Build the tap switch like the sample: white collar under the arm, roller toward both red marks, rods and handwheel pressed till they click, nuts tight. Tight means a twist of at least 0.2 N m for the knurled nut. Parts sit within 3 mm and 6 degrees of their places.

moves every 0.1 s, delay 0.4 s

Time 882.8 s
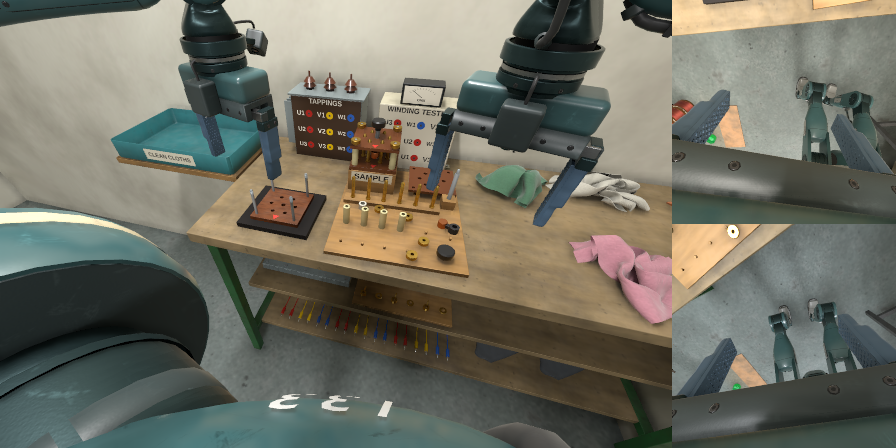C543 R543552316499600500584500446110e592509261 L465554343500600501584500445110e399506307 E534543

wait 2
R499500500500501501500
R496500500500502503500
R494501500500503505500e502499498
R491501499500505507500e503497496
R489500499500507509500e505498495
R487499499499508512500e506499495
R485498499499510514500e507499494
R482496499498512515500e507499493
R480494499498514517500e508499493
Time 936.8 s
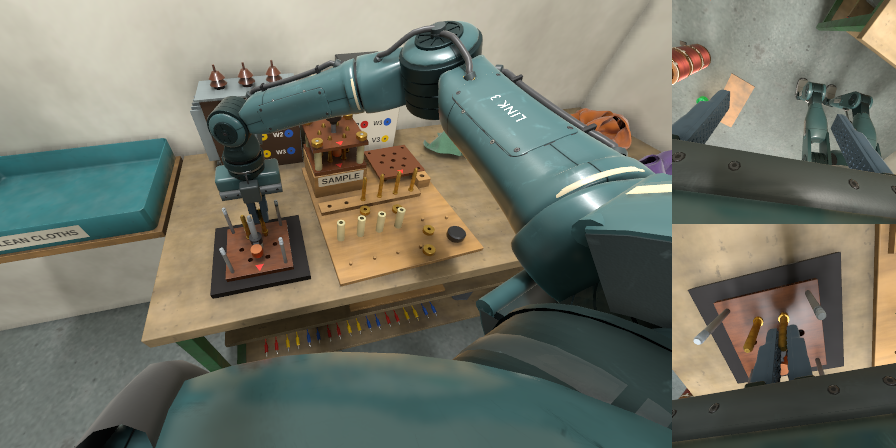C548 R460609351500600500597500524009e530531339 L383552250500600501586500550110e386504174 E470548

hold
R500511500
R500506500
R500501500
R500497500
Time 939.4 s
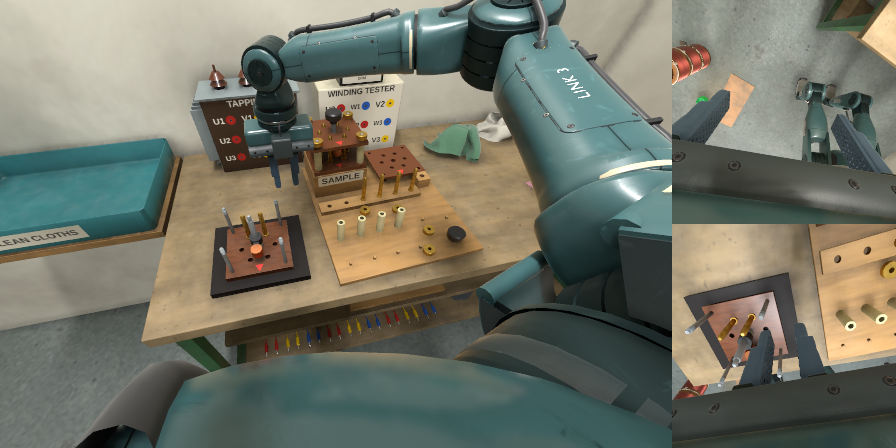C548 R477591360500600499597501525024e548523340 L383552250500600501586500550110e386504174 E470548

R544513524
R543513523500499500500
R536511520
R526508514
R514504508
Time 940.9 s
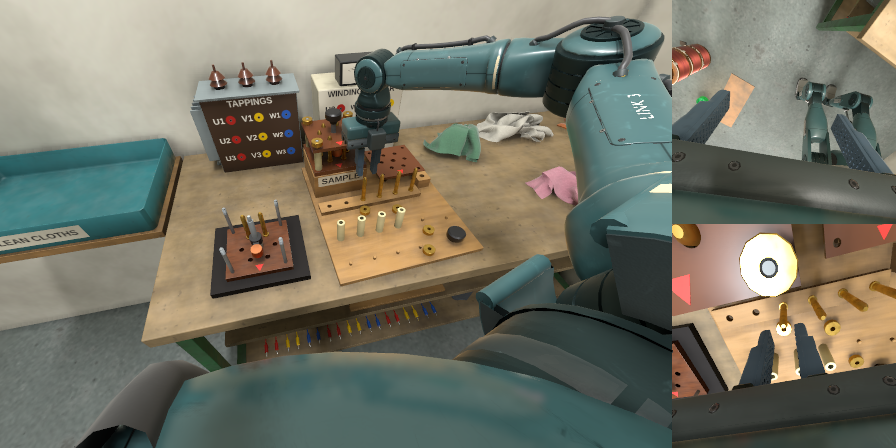C548 R517601382501600499596500528024e574529336 L383552250500600501586500550110e386504174 E470548

R500508500e499500500
R500505500e497497501
Re499498500
hold
R500500500500500500476
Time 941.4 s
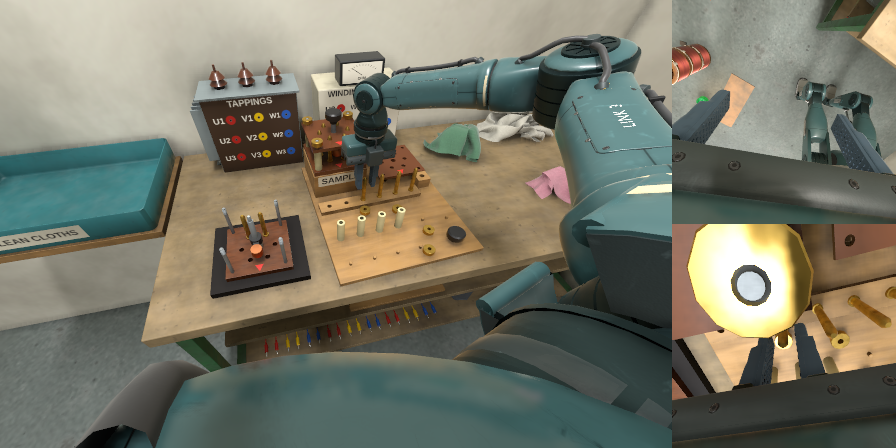C548 R517611382501600499596500528024e572533337 L383552250499600501586500550110e386504174 E470548

hold
hold
hold
hold
hold
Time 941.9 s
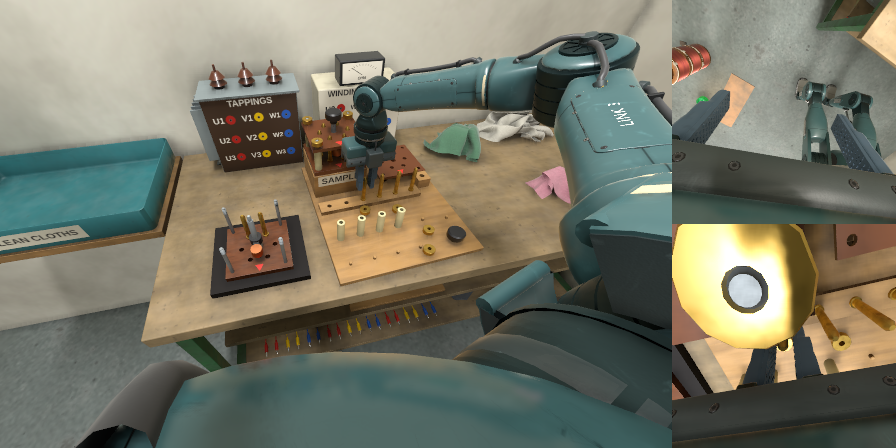C548 R517612382500600499596500528014e572533337 L383552250500600501586500550110e386504174 E470548

R500492500
R499482500
R494468498
R486460495
R473461491
R461469487e477484505
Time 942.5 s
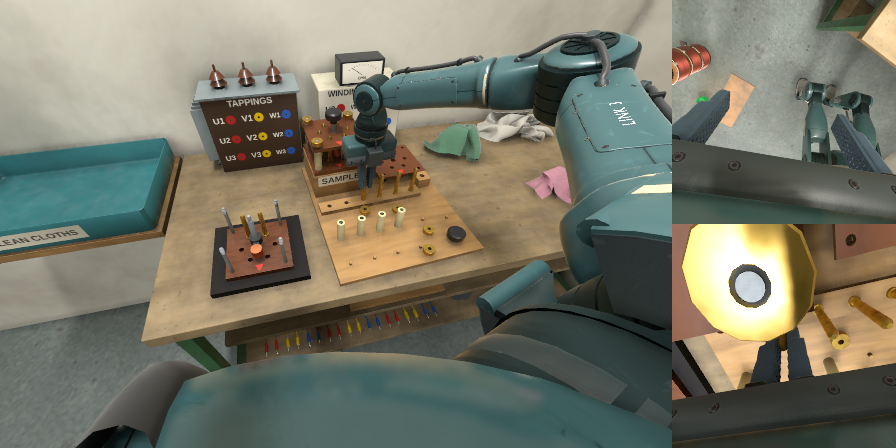C548 R517611382501600499596500529009e572533337 L383552250499600501586500550110e386504174 E470548

R454479484500501500500e471486506
R452484484e467490506
R451486484e465493505
R450485484500501501500e463491503
R450486483
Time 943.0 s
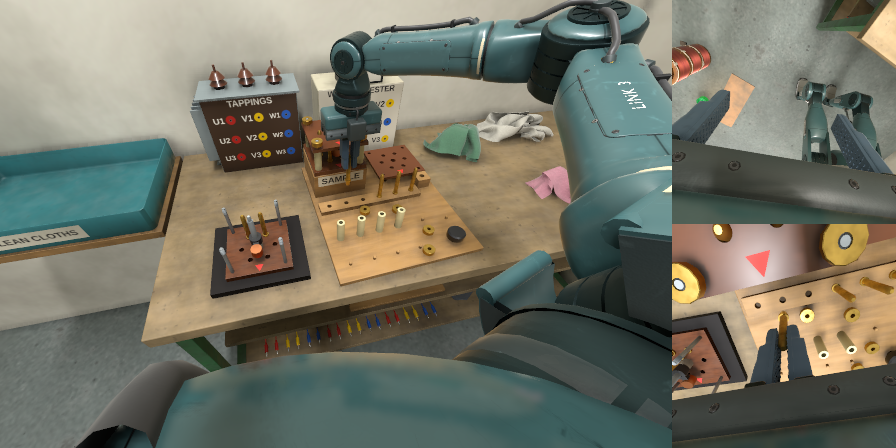C548 R504593378501600499596500528009e568526338 L383552250499600501586500550110e386504174 E470548

R451488481500501500500
R452492477500501500500
R455497472
R460502466500501501500e469498496
R464508462e472498495
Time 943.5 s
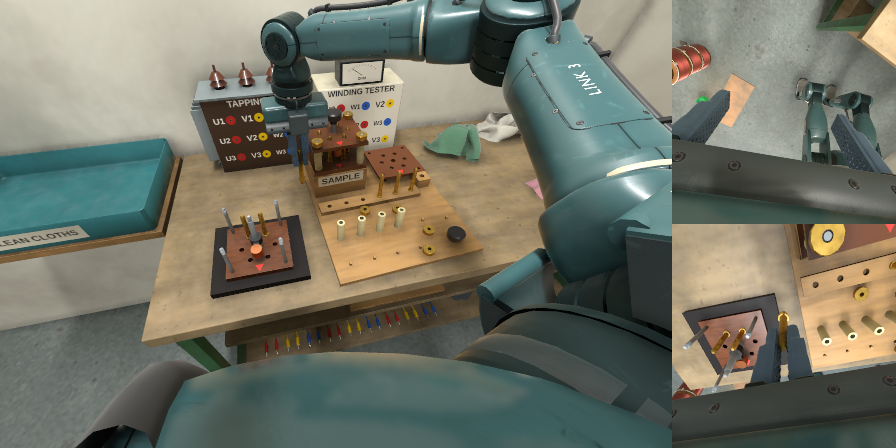C548 R478585369500600499596500527009e549521340 L383552250499600501586500550110e386504174 E470548

R468515461500501500500e474502495
R472523463500501500500e475506495
R479534471
R486539480
R493534489
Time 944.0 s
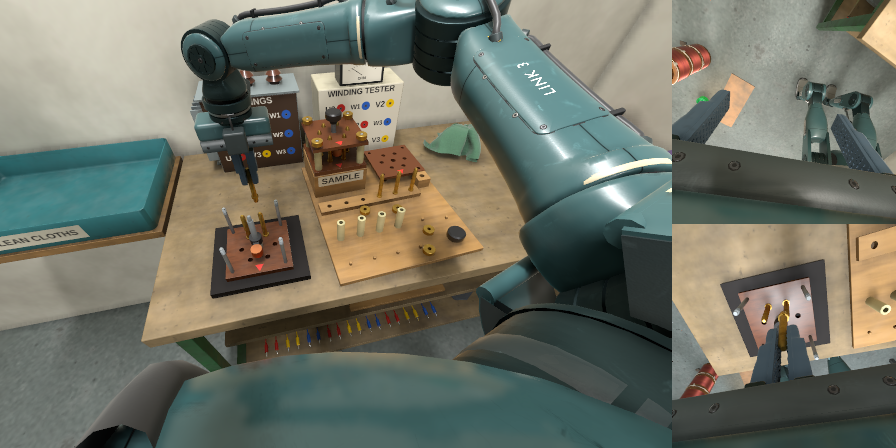C548 R457586352500600499597500525009e531520338 L383552250499600501586500550110e386504174 E470548

R497523496
R499511499
R500504500
hold
hold
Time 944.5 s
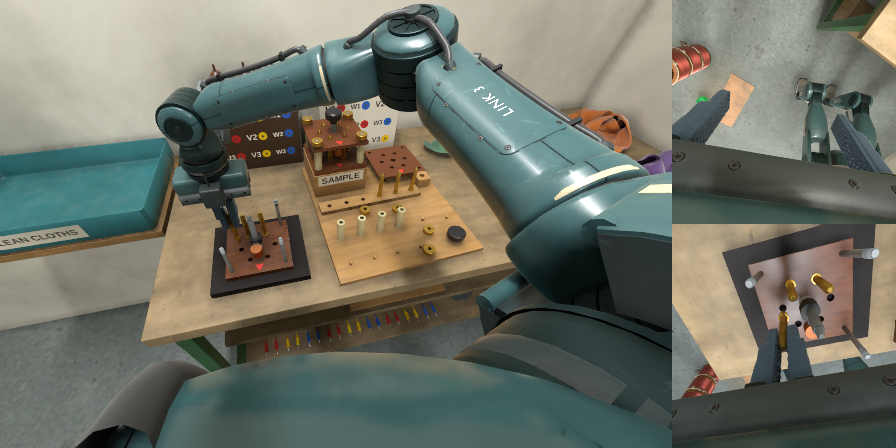C548 R449602340501600499597500524009e521527336 L383552250500600501586500550110e386504174 E470548

hold
hold
R500499500
hold
R500499500
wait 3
R500505501
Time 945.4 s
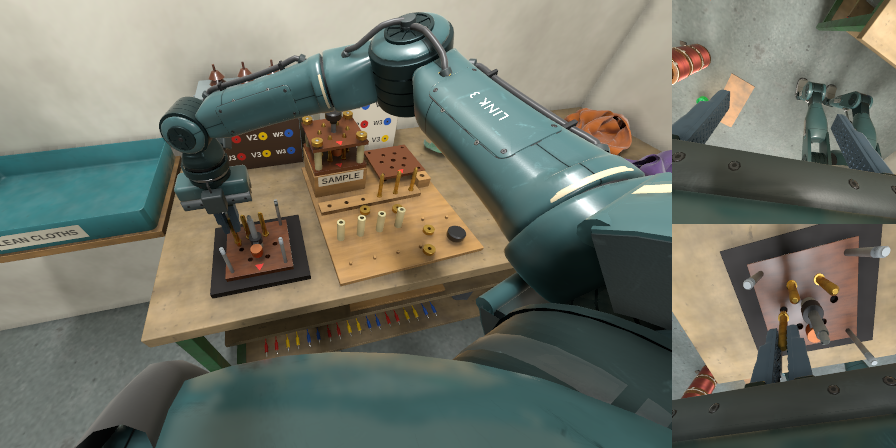C548 R449604340500600499597500524009e521528336 L383552250500600501586500550110e386504174 E470548

R500510501
R500512500499500500500
R500511500
R500512500
R500514500e496503499
R500515500e496504499
R500515500
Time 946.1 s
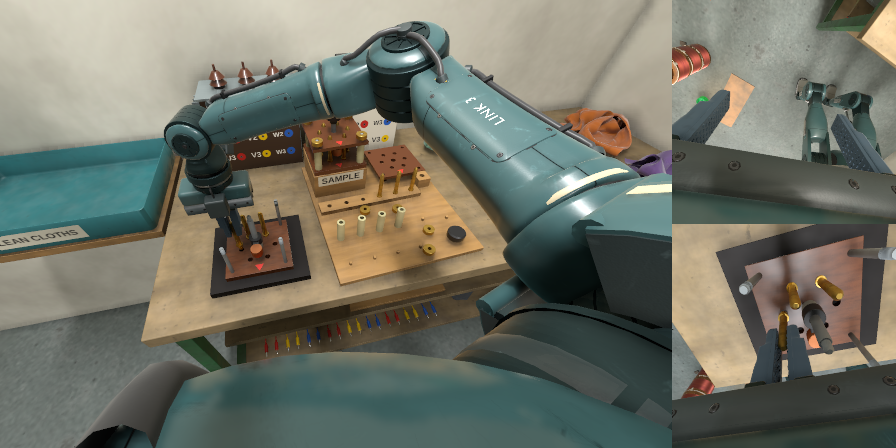C548 R449608340500600498597500524009e520530336 L383552250500600501586500550110e386504174 E470548

hold
hold
R501511500
R501506500
R500501500
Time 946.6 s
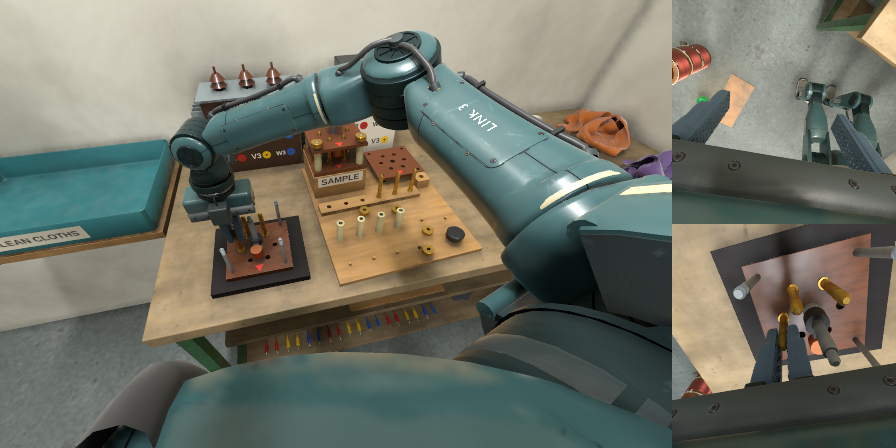C548 R448612341500600499597500524009e519532337 L383552250499600501586500550110e385504175 E470548

R500497500
R500496500
hold
hold
R500496500500500500511
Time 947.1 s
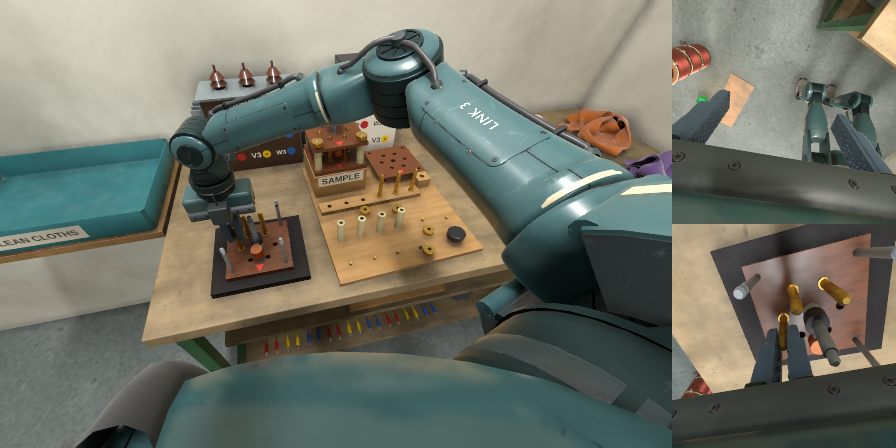C548 R449611340500600499597500524009e519532336 L383552250500600501586500550110e386504174 E470548

hold
hold
hold
R500497500
R500488500
R503474502
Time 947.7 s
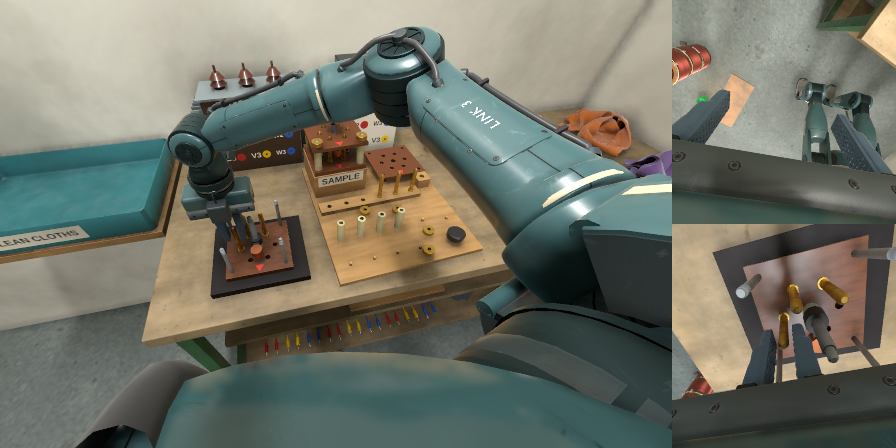C548 R448610340500600499597500524020e520531336 L383552250499600501586500550110e386504174 E470548

R508460504
R516456509500500500504e520475502
R525462514500499500500e527478503
R531473518e531485504
R532483518499498500500e532491504
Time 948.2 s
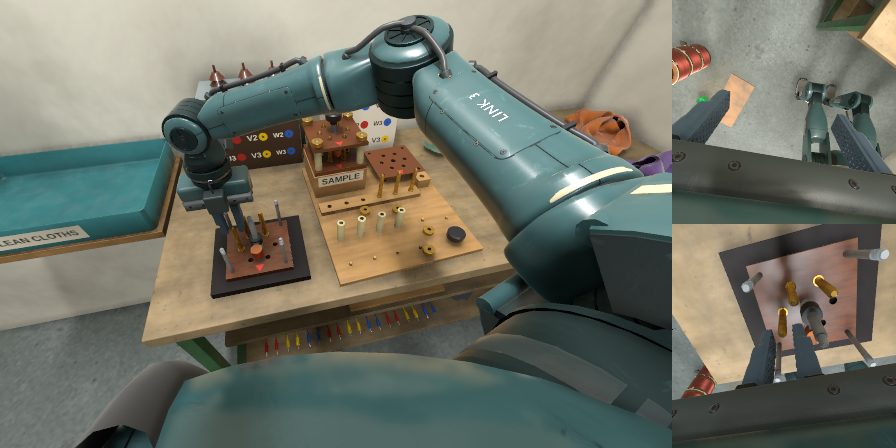C548 R449603341500600499597500524020e521529336 L383552250500600501586500550110e386504174 E470548

R535491519500497500500
R541495523500496499500
R547499527500496499500
R548504528500496500500
R549509528500495500500e538506499
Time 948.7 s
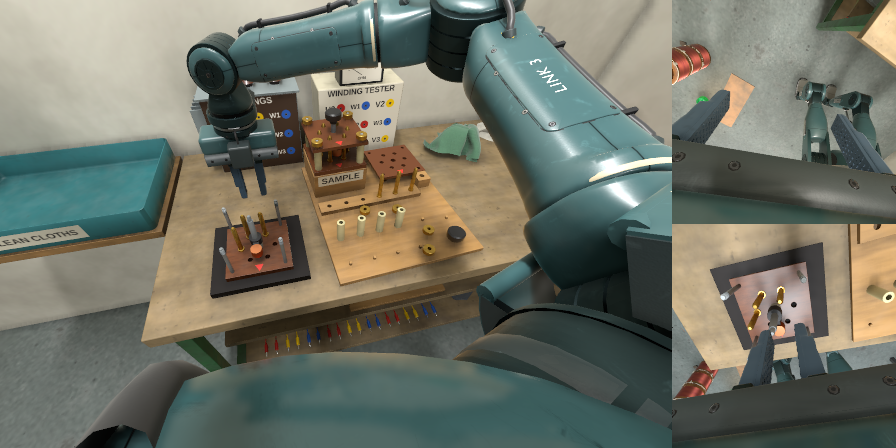C548 R463587348500600499596501527024e535519338 L383552250500600501586500550110e386504174 E470548

R548512527500495499500e535506497
R547513527500495499500e532508496
R547515527500496500500e531510495
R547515527500496500500e529510494
R548514527500496500500e527509493
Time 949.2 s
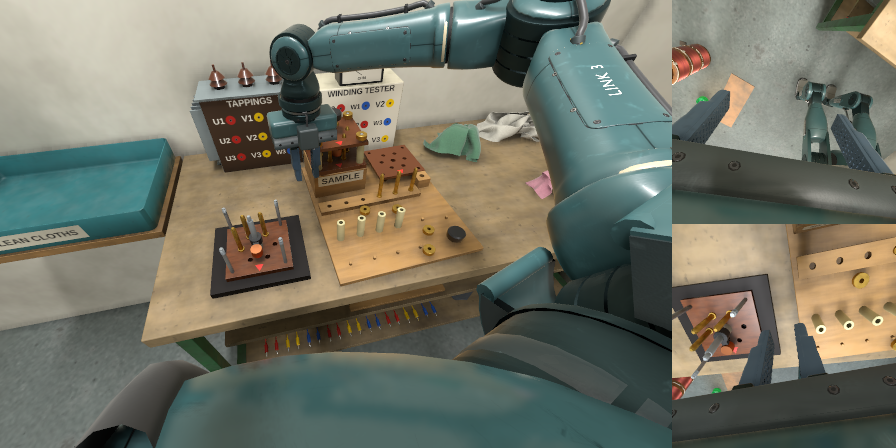C548 R487589363500600499594500534024e556521339 L383552250500600501586500550110e386504174 E470548

R547514527501496500500
R546513527501497500500
R539511522500497499500
R528508516
R516504510
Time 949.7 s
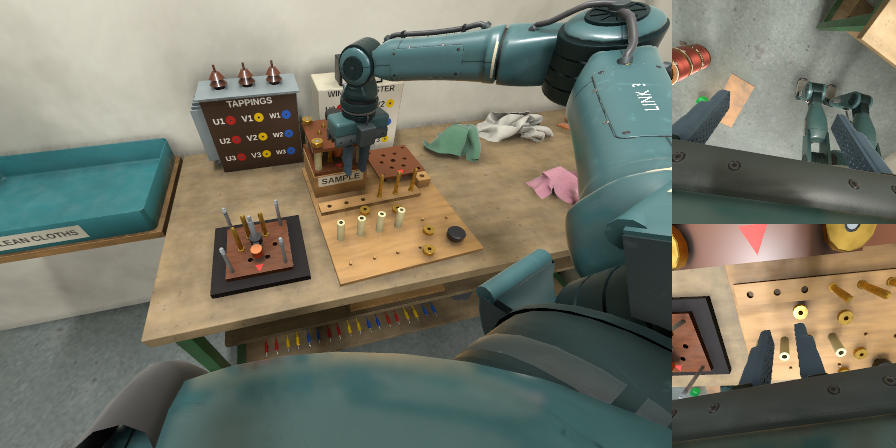C548 R512596377500600498591501541024e572526336 L383552250500600501586500550110e386504174 E470548

hold
hold
hold
hold
hold
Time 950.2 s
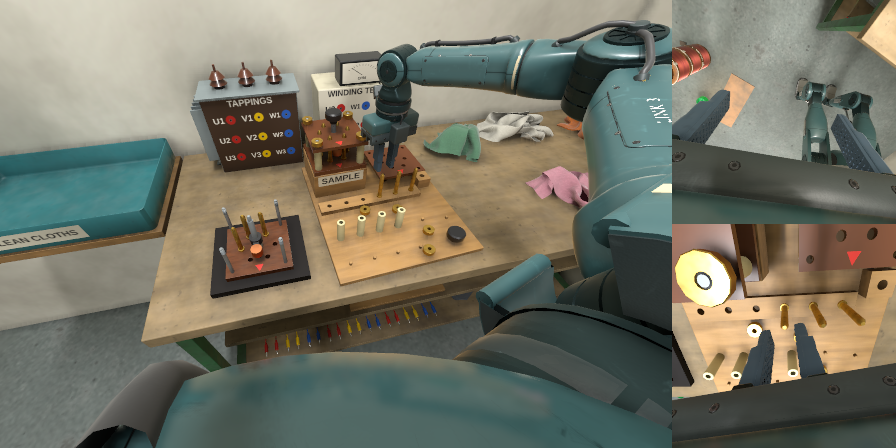C548 R528600386500600498590500545024e579530334 L383552250500600501586500550110e386504174 E470548

hold
R499501499
hold
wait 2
R500504500
R500510501
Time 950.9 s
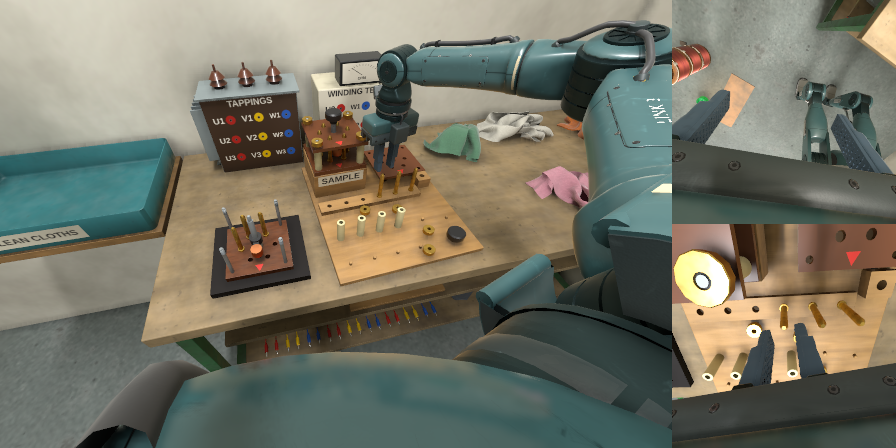C548 R527600386501600499590500545024e579530334 L383552250499600501586500550110e386504174 E470548

R500519501
R500525500e496505502
R500523500
R500515501
R500508500
R500505500
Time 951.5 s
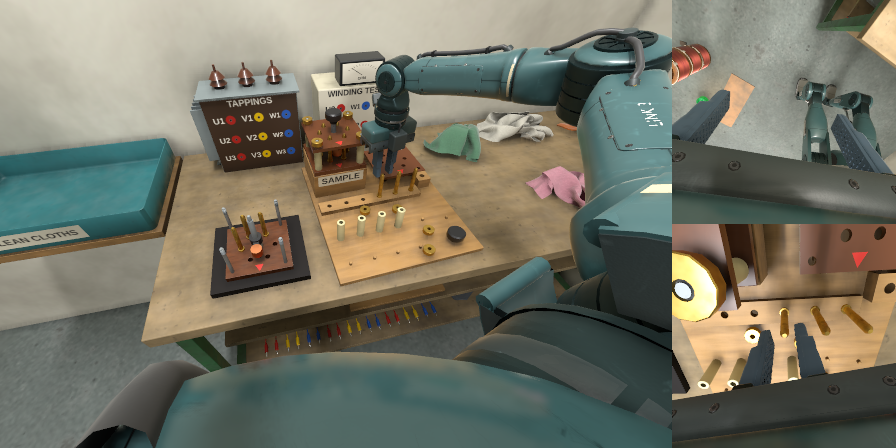C548 R527606386501600498589500545024e578532335 L383552250499600501586500550110e386504174 E470548

hold
hold
R500500500500500500476
hold
hold
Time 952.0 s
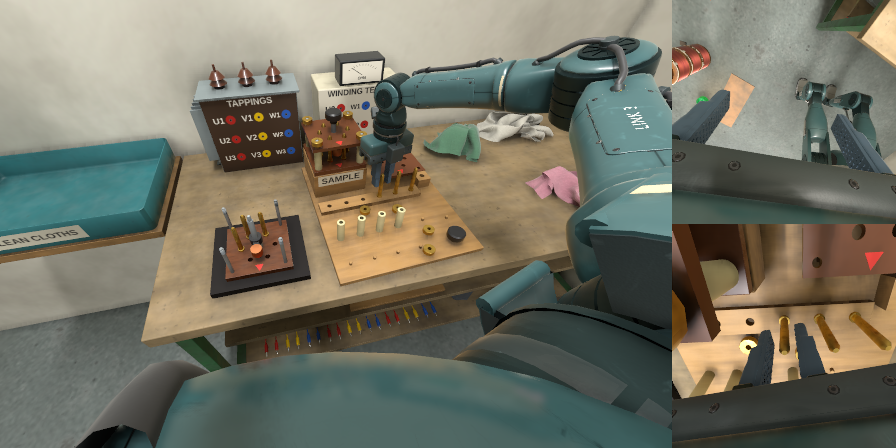C548 R527612386501600499590500544024e577533335 L383552250500600501586500550110e386504174 E470548

hold
hold
hold
hold
hold
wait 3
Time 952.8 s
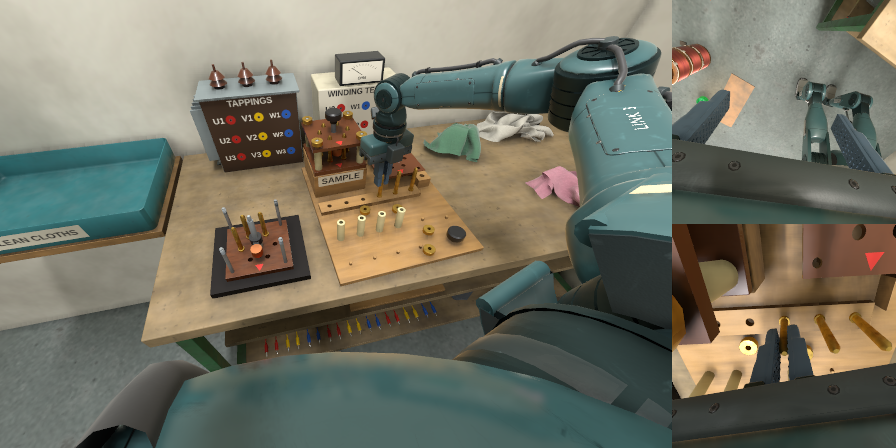C548 R527612386501600499590500545009e576534335 L383552250499600501586500550110e386504174 E470548

hold
hold
R501500500
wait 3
R500492500
R499484499
R494475496
R486473491
R473482483500501500500
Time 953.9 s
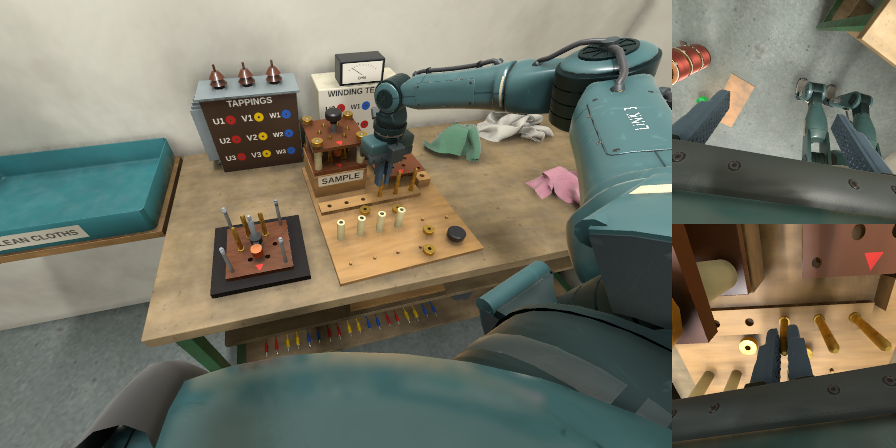C548 R527612386500600499590500545009e577534335 L383552250500600501586500550110e386504174 E470548

R463494476500503500500e488493504
R457500472500504500500e483495506
R455501470500505501500e479495507
R455503470500505501500e474496508
R455502470500506500500
